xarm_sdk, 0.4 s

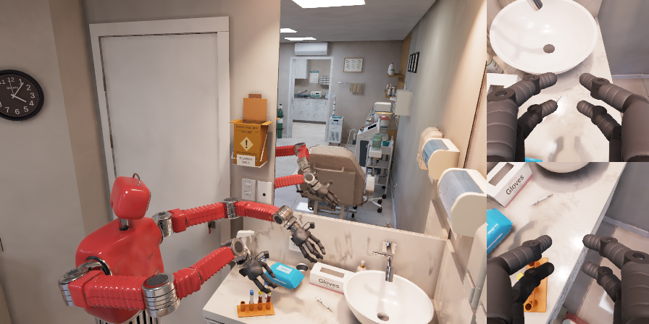R 600 170 257, 55 39 -74, 48 -87 -10, 34, tips 18 -25 147, 18 25 147, -18 25 146, -18 -25 147. L 752 393 284, 75 -8 -66, -7 -100 4, 24, tips 19 20 146, 18 -20 146, -18 -20 146, -18 19 146. Camera 914 -880 1099, -37 88 -29, 92 38 1
right.set_servo_cartesian([600.3, 170.3, 257.3, -172.3, -41.4, 23.7])
right.set_gripper_position(227)
right.move_thumb(18.4, -25.0, 146.9)
right.move_index(18.4, 24.7, 146.6)
right.move_middle(-18.4, 25.2, 146.4)
right.move_ring(-18.4, -25.3, 146.9)
left.set_servo_cartesian([752.4, 393.4, 284.5, 176.8, -48.6, -1.6])
left.set_gripper_position(164)
left.move_thumb(18.7, 20.1, 146.3)
left.move_index(18.4, -20.2, 146.4)
left.move_middle(-18.4, -20.1, 146.0)
left.move_ring(-18.4, 19.3, 146.0)

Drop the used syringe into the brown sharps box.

right.set_servo_cartesian([600.2, 170.5, 257.4, -172.3, -41.4, 23.7])
right.set_gripper_position(230)
right.move_thumb(18.4, -24.7, 146.9)
right.move_index(18.4, 25.0, 146.7)
right.move_middle(-18.4, 24.9, 146.3)
right.move_ring(-18.4, -24.9, 146.8)
left.set_servo_cartesian([771.5, 422.4, 190.5, 179.1, -45.2, -11.5])
left.set_gripper_position(162)
left.move_thumb(18.7, 19.2, 146.3)
left.move_index(18.4, -19.5, 146.4)
left.move_ring(-18.4, 18.6, 146.0)
